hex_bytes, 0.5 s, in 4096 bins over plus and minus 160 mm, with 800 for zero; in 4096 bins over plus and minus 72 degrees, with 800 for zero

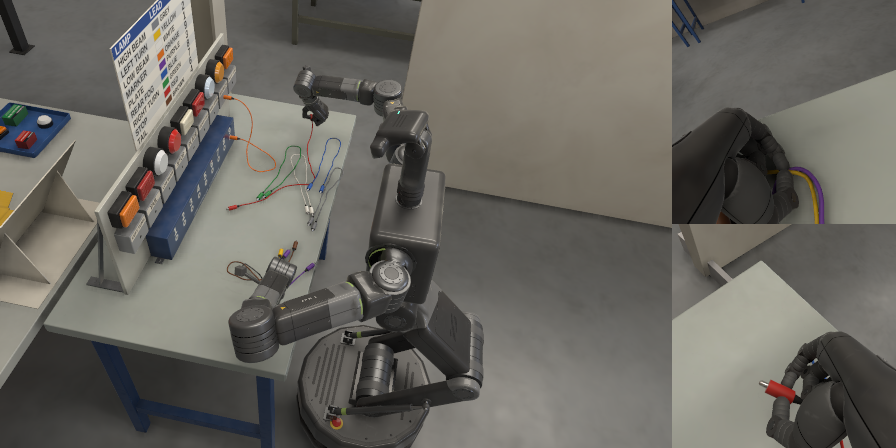R -1 1234 1685, -36 91 22, 93 33 14, 2, tips 19 34 106, 19 57 108, 6 46 63, -10 44 55, -22 42 50. L -151 1303 764, -34 94 3, 11 0 99, 0, tips 18 -38 106, 19 -51 108, 7 -45 62, -10 -43 56, -22 -42 51. Base. Camera 1299, 6 73 68, 100 -8 0

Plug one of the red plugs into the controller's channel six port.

3074DB7348607A75F5FFF81087C7AE8207917A4800800800800800800800800800800800800800800800FFF800800800800800800800800800800800800800800800800800800
